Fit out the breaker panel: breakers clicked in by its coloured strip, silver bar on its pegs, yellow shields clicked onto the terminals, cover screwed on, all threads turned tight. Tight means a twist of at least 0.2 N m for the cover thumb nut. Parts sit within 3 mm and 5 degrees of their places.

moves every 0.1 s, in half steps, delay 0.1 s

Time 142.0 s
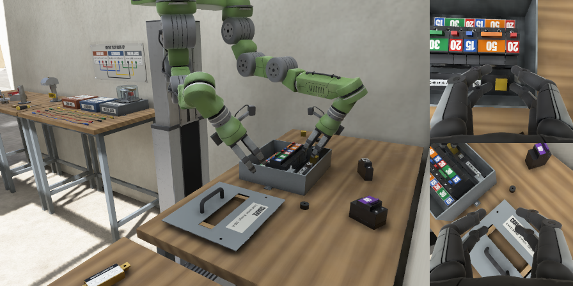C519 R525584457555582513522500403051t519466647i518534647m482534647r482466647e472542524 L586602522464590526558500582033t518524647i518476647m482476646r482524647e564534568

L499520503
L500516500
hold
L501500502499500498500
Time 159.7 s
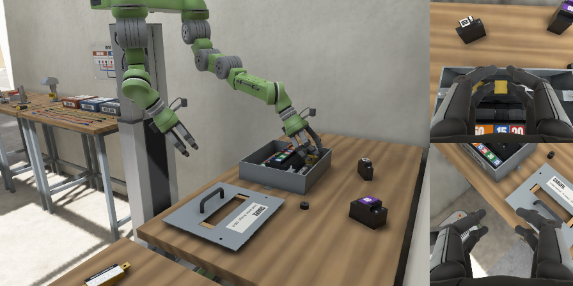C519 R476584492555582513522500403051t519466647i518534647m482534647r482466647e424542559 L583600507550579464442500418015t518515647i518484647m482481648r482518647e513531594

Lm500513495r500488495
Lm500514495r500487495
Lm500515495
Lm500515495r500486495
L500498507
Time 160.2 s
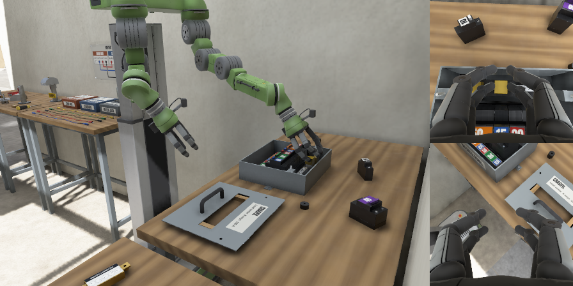C519 R476584492555582513522500403051t519466647i518534647m482534647r482466647e424542559 L583601507550579464442500418015t518515647i518484647m482482647r482518647e513532594

L501496509m500516494r500485494
hold
Lm500517494r500484494
hold
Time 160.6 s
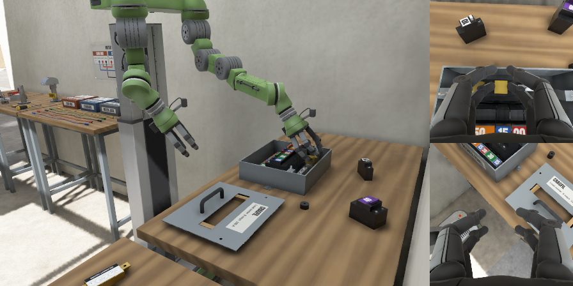C519 R476584492555582513522500403051t519466647i518534647m482534647r482466647e424542559 L584600508550579464442500418015t518515647i518484647m482482647r482518647e513532595

Lm500518493
Lr500483494
L496500500m500519493r500483493
Lm500519492
L497498502m500520492r500482493
hold
Lm500521492r500481493
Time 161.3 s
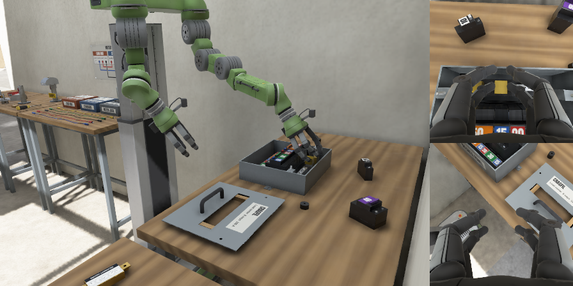C519 R476584492555582513522500403051t519466647i518534647m482534647r482466647e424542559 L583601507550579464442500418015t518515647i518484647m482482647r482518647e513532594

Lr500481492
Lr500480492
L499498503500502500500m500522491
hold
L500500504r500479492
L499502505m500523491r500479491
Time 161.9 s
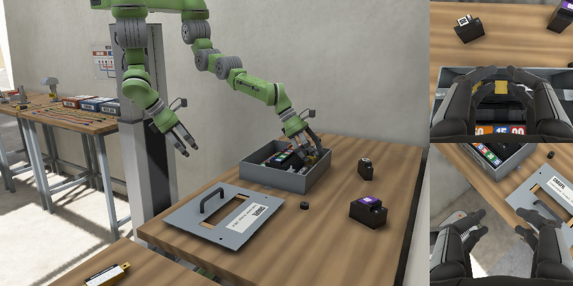C519 R476584492555582513522500403051t519466647i518534647m482534647r482466647e424542559 L583601507550579464441500419015t518515647i518484647m482482647r482518647e513532594

L499504505r500478491
L499504503m500524490
L499502503
Lr500477491
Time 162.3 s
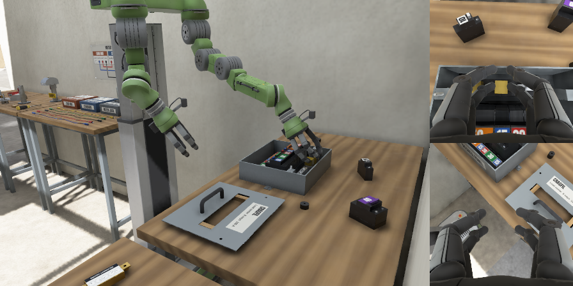C519 R476584492555582513522500403051t519466647i518534647m482534647r482466647e424542559 L583602507550579464442500419015t518515647i518484647m482483647r482518647e513532594

Lr500477490
Lm500525489r500476490
hold
L498500504
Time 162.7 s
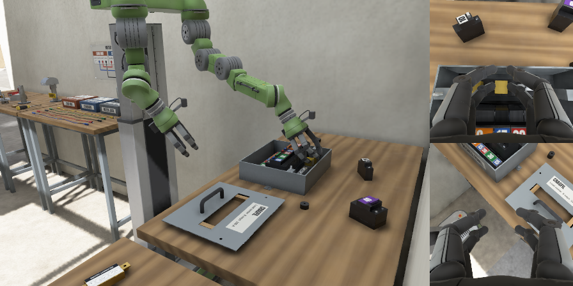C519 R476584492555582513522500403051t519466647i518534647m482534647r482466647e424542559 L583602507550579464442500419015t518515647i518484647m482483647r482518647e513532594

L498504504m500526489r500475489
L499508503m500526488
L499508503r500474489
L499506503m500527488
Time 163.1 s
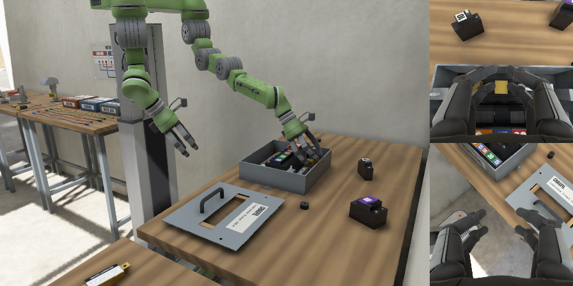C519 R476584492555582513522500403051t519466647i518534647m482534647r482466647e424542559 L583604507550579464442500419015t518515647i518484647m482483647r482518647e514532594

Lr500473488
hold
Lm500528487
hold
Lt500505500i500495500m500523488r500478489
Re501498497 L499498505m500522489r500479489e499510503
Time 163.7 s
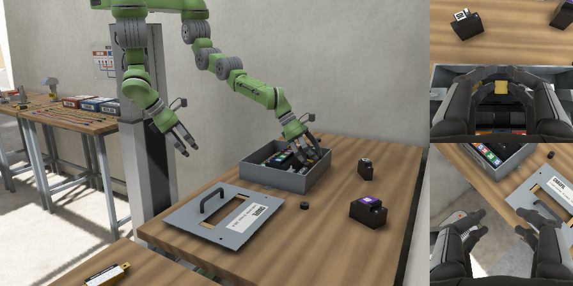C519 R476584492555582513522500403051t519466647i518534647m482534647r482466647e424542559 L583604507550579464442500419015t518515647i518484647m482483647r482518647e514532594

L499494505t500505500m500521489e499508503
L499488503t500502500m500520490r500480490e500500500
L499482503i500499500m500519490e500496500
L498480504500498500500r500481491e500496500
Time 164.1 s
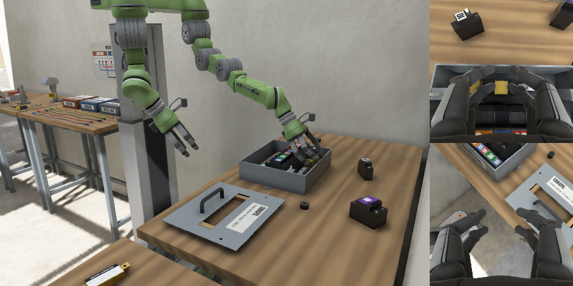C519 R476584492555582513522500403051t519466647i518534647m482534647r482466647e424541559 L583604507550579464442500419025t518521647i518480647m482483646r482518646e513534594

L499482505m500518491
Lm500518492r500482492
Lm500517493
Lm500516494r500483493
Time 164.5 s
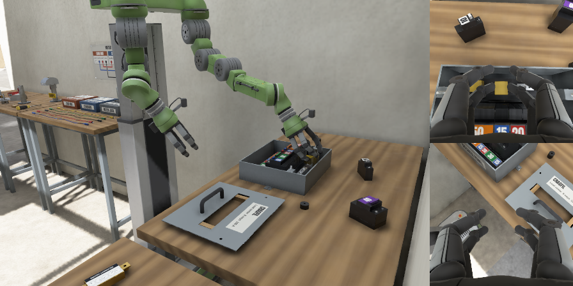C519 R476584492555582513522500403051t519466647i518534647m482534647r482466647e424541559 L583601508550579465442500418026t518521647i518479647m482482645r482518645e513533595

Lr500484493
Lm500515495r500484494
Lr500485494
L498496501m500514495
Lr500486495
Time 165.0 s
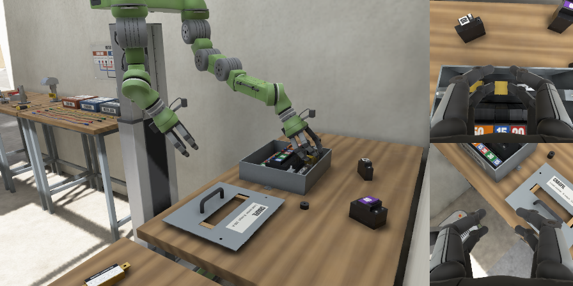C519 R476584492555582513522500403051t519466647i518534647m482534647r482466647e424541559 L583601508550579465442500418026t518521647i518479647m482482645r482518645e513533595

Lm500513496
Lr500487496
Lr500488496
Lm500512497
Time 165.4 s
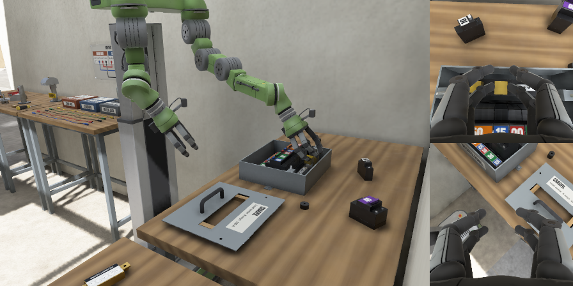C519 R476584492555582513522500403051t519466647i518534647m482534647r482466647e424541559 L583600507550579465442500418026t518521647i518479647m482482645r482518645e513533594

Lt500497500i500503500m500507499r500493499
Lt500495500i500506500m500500501r500500501
Lt500495500m500499500r500502501
Lt500495500i500506500m500499500
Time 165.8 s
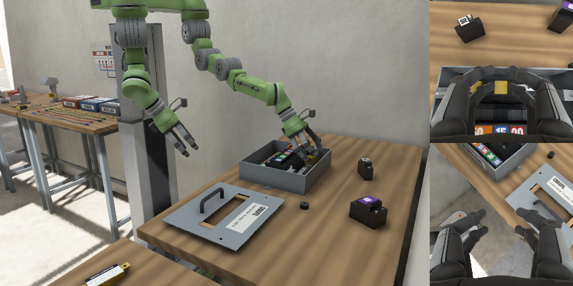C519 R476584492555582513522500403051t519466647i518534647m482534647r482466647e424541559 L583600507550579465442500418021t518518647i518482647m482481647r482519646e513533594

Lt500495500i500506500m500499500
Lt500495500i500506500
Lt500495500i500506500
Lt500495500i500506500
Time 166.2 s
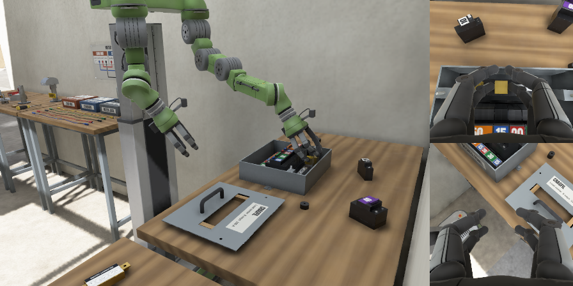C519 R476584492555582513522500403051t519466647i518534647m482534647r482466647e424541559 L583601507550579465442500418008t518512647i518489647m482480647r482520647e513533594

Lt500495500i500506500
Li500502500m500501500r500499500
Lt500490495i500515492m500516494r500484494
Lt500497500i500503499m500502500r500498500
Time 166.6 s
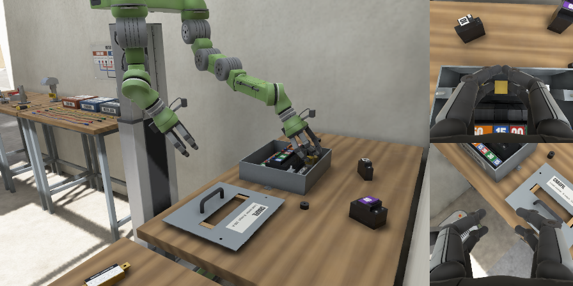C519 R476584492555582513522500403051t519466647i518534647m482534647r482466647e424541559 L583601507550579465442500418000t518507647i518493648m482480647r482520647e513533594

Lt500496498i500507497m500505498r500495498
Lr500496499
Lt500496498m500505498
hold
L498500504i500506498
L498504504t500497498i500506497
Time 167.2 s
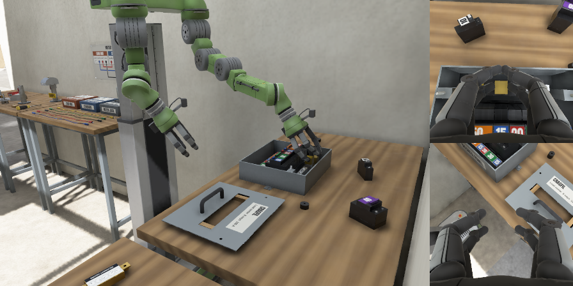C519 R476584492555582513522500403051t519466647i518534647m482534647r482466647e424541559 L583601507550579465442500418000t518506647i518494647m482481646r482519646e513533594

L499510505
L500516504
L500522504m500504499
L501518502i500505498
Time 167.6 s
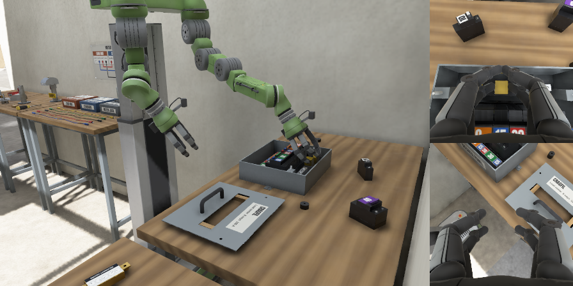C519 R476584492555582513522500403051t519466647i518534647m482534647r482466647e424541559 L583603507550579465442500418000t518507646i518495647m482482646r482519647e513533594

L499518503
L499516503t500492496i500512494m500512496r500488496
L502520503t500476486i500534477m500535482r500465482
L500520504t500464472i500548455m500551462r500450462
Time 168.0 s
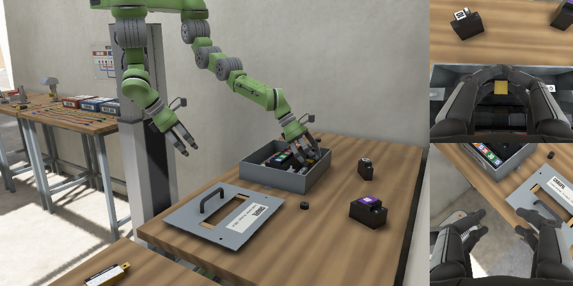C519 R476583492555582512522500403051t519466647i518534647m482534647r482466647e424541559 L583605507551578464442500418000t518506646i518495646m482481646r482518646e514533593

L499518505t500462469i500550450m500554457r500448457
L496518509m500553457r500450458
L494516510r500450459
L495504508t500463470
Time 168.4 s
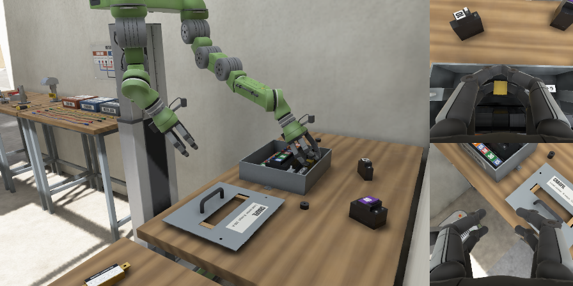C519 R476584492555582513522500403051t519466647i518534647m482534647r482466647e424541558 L583605507551578464442500418000t519504645i518496645m482482645r482515645e514533593

L499490505
L499478505
L497468507
L497476507
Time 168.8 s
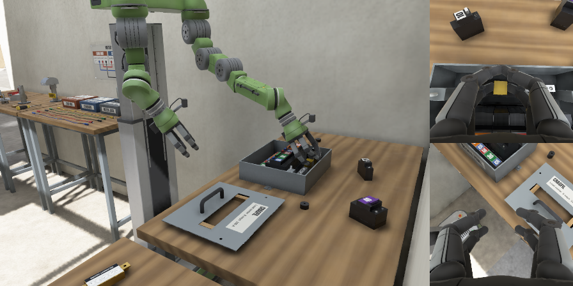C519 R477584492555582513522500403051t519466647i518534647m482534647r482466647e424541559 L583604507550579465442500418000t519504645i518496645m482482645r482516645e513533594

hold
R499498503 L499496503
hold
Lt500467475i500546458m500549464r500454466
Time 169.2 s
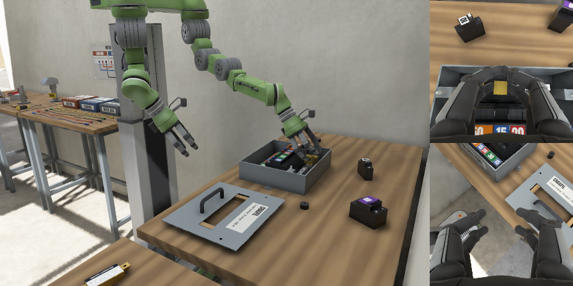C519 R476584492555582513522500403051t519466647i518534647m482534647r482466647e424541559 L583601507550579465442500418000t519504645i518496645m482482645r482516645e513533594

Lt500472481i500540468m500543473r500459474
Lt500478485i500533476m500536480r500466481
Lt500481488i500529480m500533483r500469484
Lt500495494i500513491m500522491r500481492
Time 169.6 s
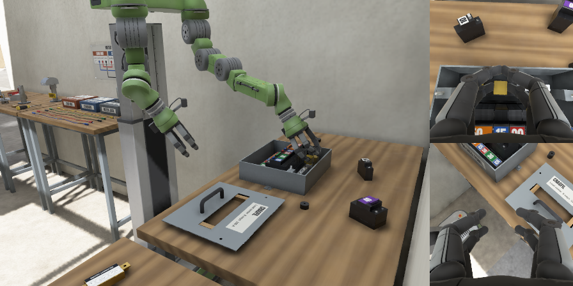C519 R476584492555582513522500403051t519466647i518534647m482534647r482466647e424541559 L583601507550579465442500418000t519505645i518496645m482482646r482516645e513533594

Lt500513500i500489500m500504499r500498499
Lt500522501i500476502m500495501r500507501
Lm500494501r500507501
Lt500511502m500494501r500506501
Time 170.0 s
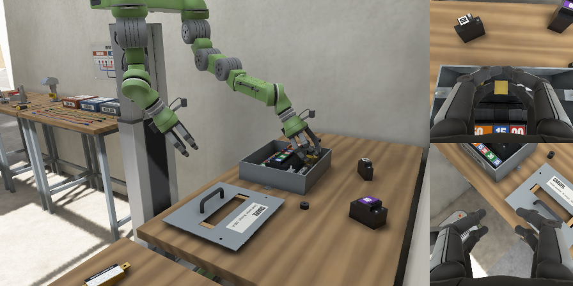C519 R476584492555582513522500403051t519466647i518534647m482534647r482466647e424541559 L583601507550579465442500418012t519516645i518488645m482481646r482519646e513533594

Lt500502501i500495501m500497501r500503501
Lm500499500r500501500
Lt500498500i500501500r500499500
Li500502500
hold
